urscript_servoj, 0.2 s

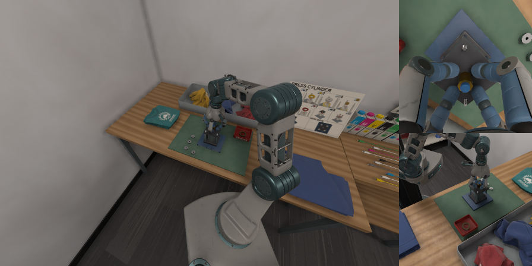R joints 58 -75 21 95 0 63 -40, 533 -30 151, 0 0 -100, 55 83 0, 33, tips 0 -26 157, 26 0 157, 0 26 158, -27 0 158. Torso joints 585. Base. Camera 16 149 734, 64 -12 -76, -18 -98 0
servoj([1.0196, -1.3019, 0.3752, 1.6589, 0.0008, 1.1054, -0.7063])
rq_move(202)
set_thumb([0.000, -0.026, 0.157])
set_index([0.026, 0.000, 0.157])
set_middle([0.000, 0.026, 0.158])
set_ring([-0.027, 0.000, 0.158])
set_torso([0.585])
set_base([0.000, 0.000, 0.0000])

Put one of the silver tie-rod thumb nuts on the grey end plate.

servoj([1.0122, -1.2938, 0.3607, 1.6512, 0.0013, 1.1276, -0.6550])
set_thumb([0.000, -0.027, 0.157])
set_index([0.025, 0.000, 0.157])
set_ring([-0.026, 0.000, 0.158])
set_base([0.000, 0.000, -0.0003])
